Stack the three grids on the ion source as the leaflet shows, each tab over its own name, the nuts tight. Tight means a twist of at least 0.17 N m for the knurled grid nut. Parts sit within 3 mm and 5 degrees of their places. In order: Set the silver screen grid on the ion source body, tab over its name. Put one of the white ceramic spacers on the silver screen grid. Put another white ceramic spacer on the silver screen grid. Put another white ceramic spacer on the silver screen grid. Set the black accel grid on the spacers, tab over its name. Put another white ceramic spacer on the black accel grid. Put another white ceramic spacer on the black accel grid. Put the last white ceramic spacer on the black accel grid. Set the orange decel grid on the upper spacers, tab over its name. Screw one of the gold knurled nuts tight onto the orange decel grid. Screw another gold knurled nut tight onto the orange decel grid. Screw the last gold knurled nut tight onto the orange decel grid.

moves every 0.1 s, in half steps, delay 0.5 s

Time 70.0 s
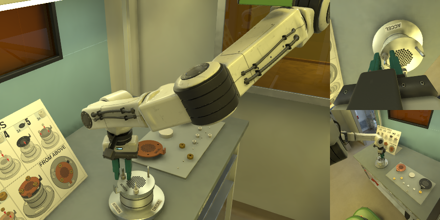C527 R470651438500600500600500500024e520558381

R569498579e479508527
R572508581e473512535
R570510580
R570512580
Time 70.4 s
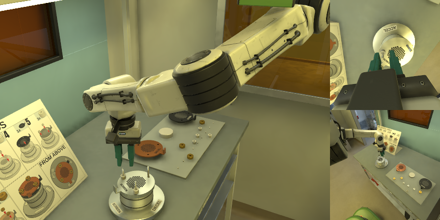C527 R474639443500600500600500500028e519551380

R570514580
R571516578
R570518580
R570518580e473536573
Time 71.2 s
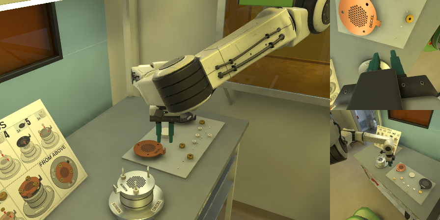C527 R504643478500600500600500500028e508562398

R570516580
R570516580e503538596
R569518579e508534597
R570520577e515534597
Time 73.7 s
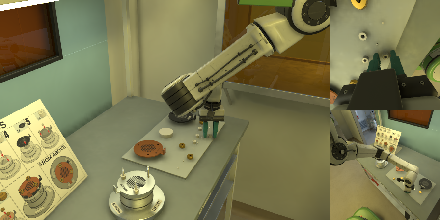C527 R545670525500600500600500500028e513591451

hold
hold
hold
R500478500
R498452496
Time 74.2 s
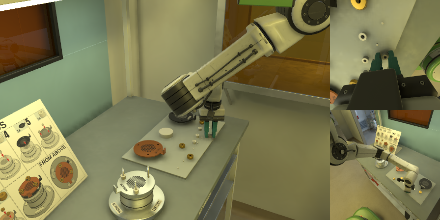C527 R546670525500600500600500500016e513591451

R487430483e472466485
R476424466
R461440442
R447464422
R440476411
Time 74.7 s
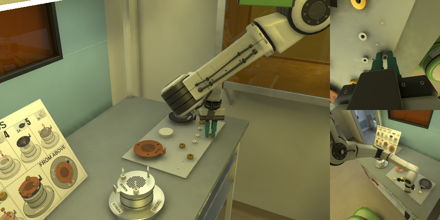C527 R545666525500600500600500500015e512589451

R440478411
R440480411e492450403
R440480411
R439478412
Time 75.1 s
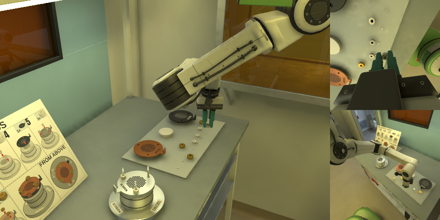C527 R539653516500600501600500500015e506581437

R439478412
R440478411
R440478411
R439478412
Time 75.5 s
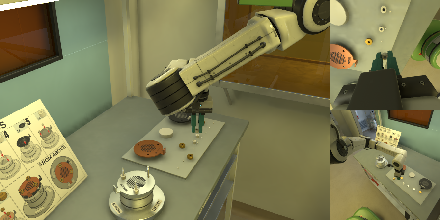C527 R526648496500600501600500500015e504571415

R439478412
R440480411e536450435
R440482411e537452441
R439486410e537458448
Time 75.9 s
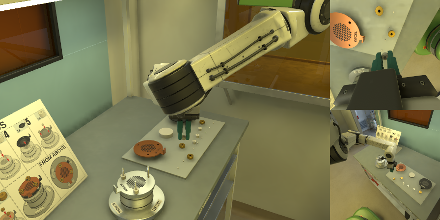C527 R513643477500600501600500500015e510560395

R441492413e538470455
R454508434
R470522458499500502500
R485520479
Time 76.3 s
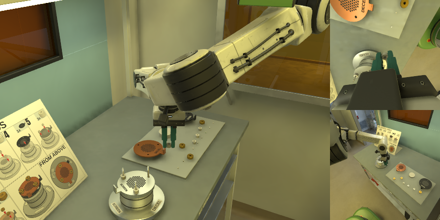C527 R500639457500600500600500500015e518550380

hold
hold
hold
R502506501
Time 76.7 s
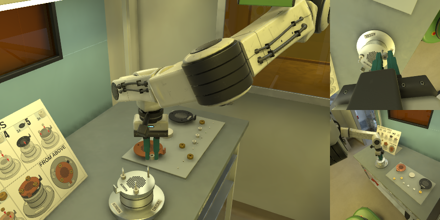C527 R490639441500600500600500500015e524547374

R502512501
R500518500
R500522500
R502530501
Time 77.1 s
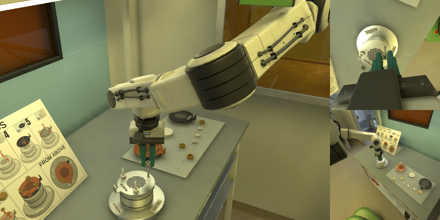C527 R488641439500600500600500500015e524547373

R502536501500502500500
R500532500
R502522501
R500510500
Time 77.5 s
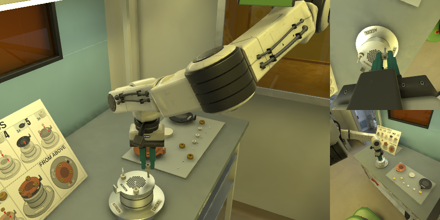C527 R488645439500600500600500500015e524550374

hold
R500500500
hold
R500500500500500500510
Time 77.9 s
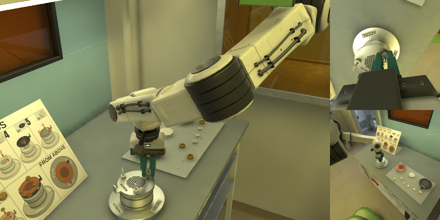C527 R488651439500600500600500500015e524554375

R500500500500500500509
hold
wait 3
R502494501
R502478501
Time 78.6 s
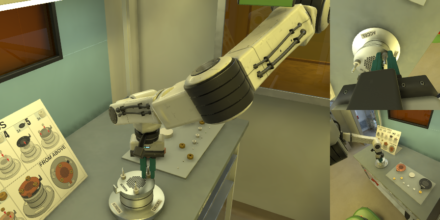C527 R488652439500600500600500500015e524554376

R502458504
R509442520500502500503e488464500
R517440544501504498500e476466511
R527466569500508500500e463490533
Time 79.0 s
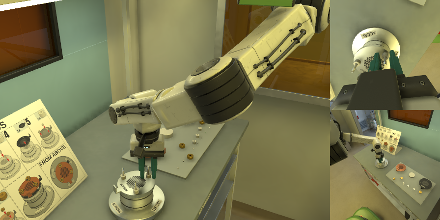C527 R488652439500600500600500500024e524554376

R536494589500510500500e454514551
R540508598500512500500e450526565
R540512598500512500500e451530571
R538512597500512500500e453532579
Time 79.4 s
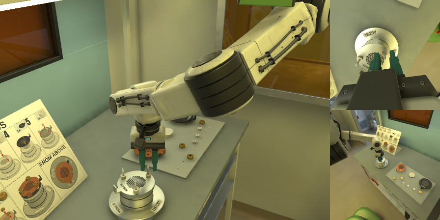C527 R490642442500600500600500498024e522548376

R540512598501512498500e456532581
R540510598500512500500
R540510598500512500500
R540510598500512500500
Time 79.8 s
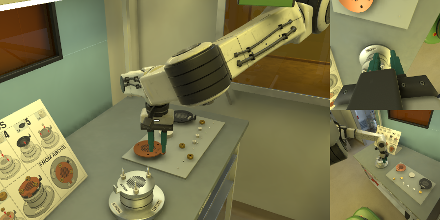C527 R497641462500600500600500491027e512552388

R539512596500510500500
R539512596500510500500e481524601
R540512598500512500500e485520602
R540510598502512501500e493520604
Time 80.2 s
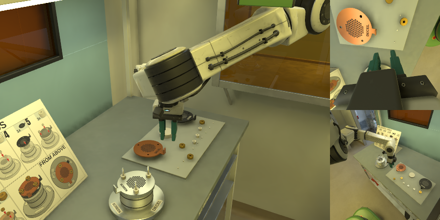C527 R505643483500600500598500482027e502559407

R540510598502512501500e500520602
R538510597502512501500e506518603
R538512597500512500500e512516602
R538510597500512500500e519514602
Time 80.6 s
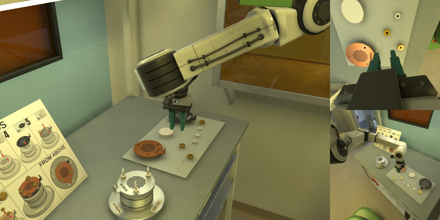C527 R514646504500600499597500474027e498565429

R541510597500510500500e524510600
R540514594503510499500e529510596
R535520588503510499500e535510588
R525530565502508501500
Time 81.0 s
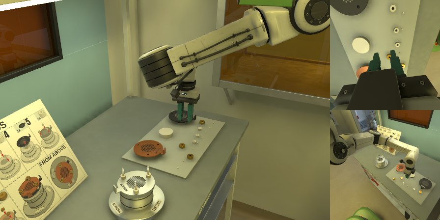C527 R522649525500600500594500465027e499569452

R516536538502506501500
R505524515
R500508504
R500500500
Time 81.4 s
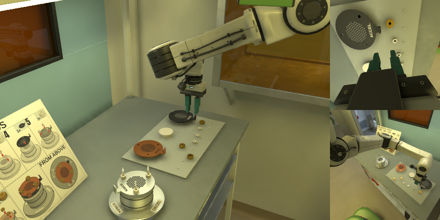C527 R530652546500600499591499458027e505571473

hold
R501502498
R498514499
R498528499
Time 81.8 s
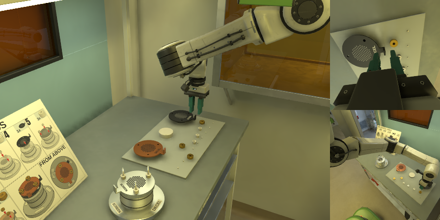C527 R533657554500600500589500455027e509574479

R498532499
R500528500
R500518500
hold
hold
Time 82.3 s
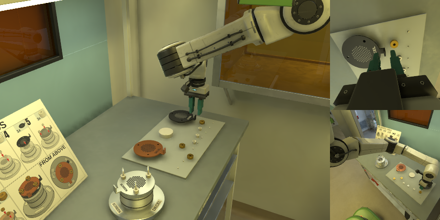C527 R533660553500600500589500455027e510575478

R500498500500500500473
hold
hold
hold
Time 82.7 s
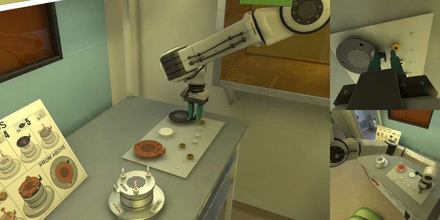C527 R532665553500600500589500455027e511577479

hold
hold
hold
hold
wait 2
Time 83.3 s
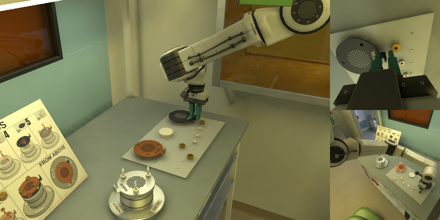C527 R532665553500600500589500455009e511577479

R500478500
R499456497500498500500
R490440482500488500500e471470479
R482438465500478500500
R473452450500470500500
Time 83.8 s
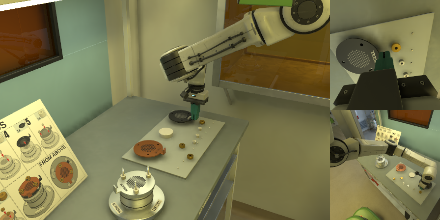C527 R532665553500600500589500455003e511577479

R469474440500466500500
R467484437498464499500
R467486437498462499500e483498433
R467486437500462500500e486496432
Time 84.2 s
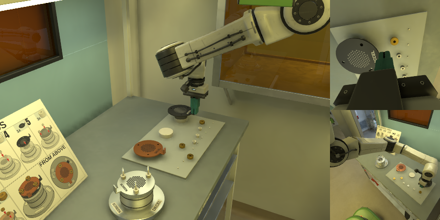C527 R530653550500600501593500462003e506572474

R467486437499464502500e489496431
R467486437500464500500e493498432
R466486438500462500500
R466486438500462500500
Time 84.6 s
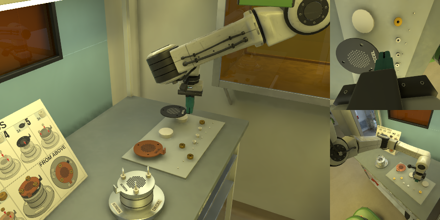C527 R524649536500600500599500489003e501572459

R468486438498464499500
R467486437498464499500
R466486438500464500500
R466486438499462502500e508492434
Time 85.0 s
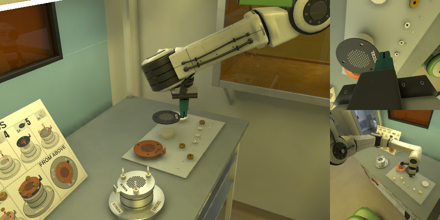C527 R516646523500600501599500517003e500571443

R468484438499462502500e510490435
R467484437500464500500e514492436
R467486437500464500500e519494436
R466486438500462500500
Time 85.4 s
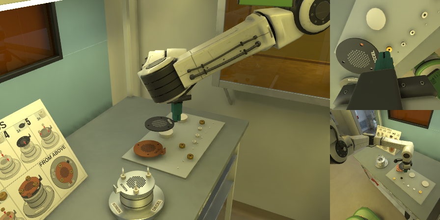C527 R509643509500600501590500543003e502572427

R466486438500462500500
R467488437500464500500
R467490437498464499500
R466492438498464499500e524492451
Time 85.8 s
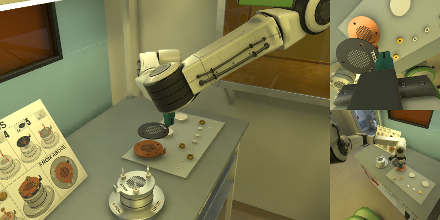C527 R502640495500600501575500566003e505570413

R466494438500462500500e524492454
R467496437499462502500
R468498438499464502500
R467498439500464500500
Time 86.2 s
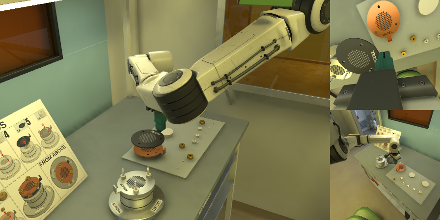C527 R495637482500600501553500585003e511570401

R466498438500464500500
R467500437500462500500
R469504440500464500500e524498473
R475516453500472500500
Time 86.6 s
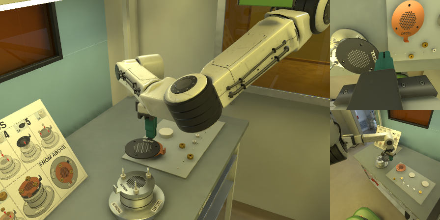C527 R488637468499600500528500596003e517569391

R482524468499482502500
R492518483497490501500
hold
R500500500500500500500
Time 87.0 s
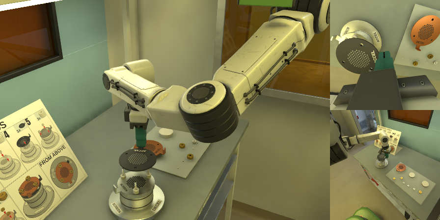C527 R481637455500600501500499600003e523569384

hold
R502500501
R502506501
R502514501
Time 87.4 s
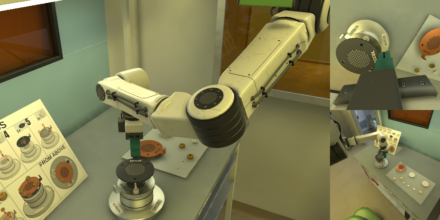C527 R478641450499600500491500600003e525571383

R500524500
R500530500
R500528500
R500522500
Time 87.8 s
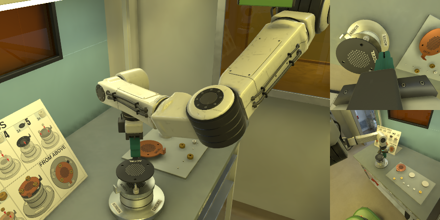C527 R478641450499600500491500600003e526571383

R500512500
hold
hold
R500500500502500501513
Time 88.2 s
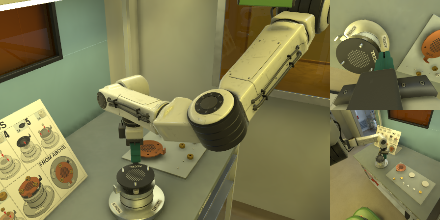C527 R478647450499600500491500600003e527574384

hold
hold
hold
hold
hold
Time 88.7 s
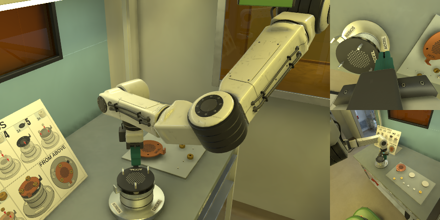C527 R478649450500600500491500600003e527575384

R502488501
R502468501
R510454511499500497512e489478495
R528452534499502497500e483482504
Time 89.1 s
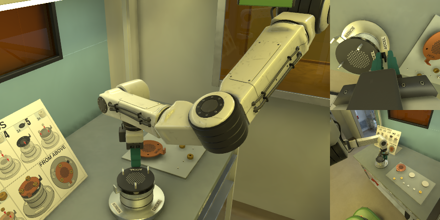C527 R478649450499600501491499600016e527575384

R546468558e483498515
R557496571500504500500e485516528
R564516578e483526539
R568522580500502500500e483532546
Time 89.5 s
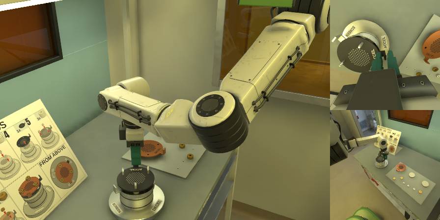C527 R479644450499600501491499600016e526573383

R568522580500504500500e484534551
R565522581e484534556
R563522580500504500500
R566522579
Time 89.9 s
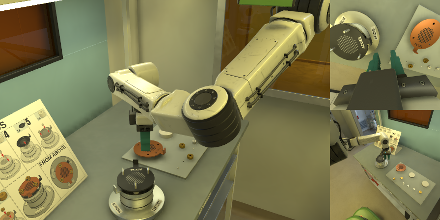C527 R489640463500600501494499600028e522575389

R568520580501504498500
R566520579
R563522580500502500500e494532577
R566524579500504500500e497528581
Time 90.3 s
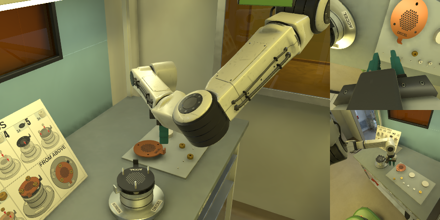C527 R503645481500600500496500600028e519582401

R558534569e505530571
R544546554502502501500e514530553
R528554534e516526534
R514556516
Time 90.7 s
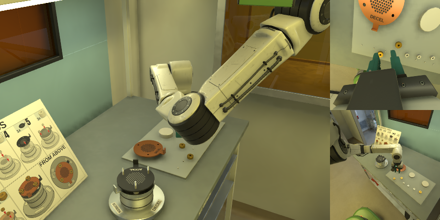C527 R517650498501600500498500600028e517590417

R504542505
R502518501
hold
hold
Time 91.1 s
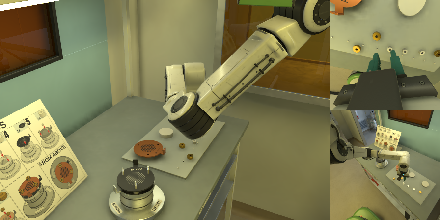C527 R528658512500600500500500600028e519596430

R500508500
R500516500
R500520500
R500516500
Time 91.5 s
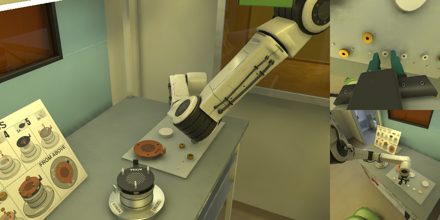C527 R529666513500600501500499600028e521598431

R502508501
hold
R500500500
R500500500500500500482
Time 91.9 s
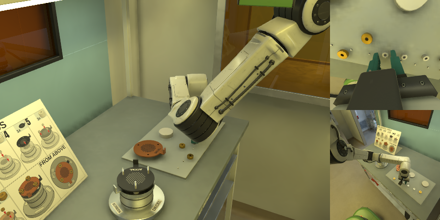C527 R529668513500600501500499600028e522599431

hold
hold
hold
hold
